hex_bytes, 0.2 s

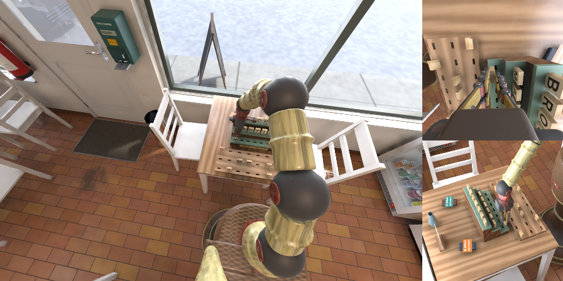R 172 877 564, -1 100 -2, 17 2 98, 11. Base. Camera 1756, 0 86 50, 100 0 0

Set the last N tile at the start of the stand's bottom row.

7E2859879800800800FFD800800800
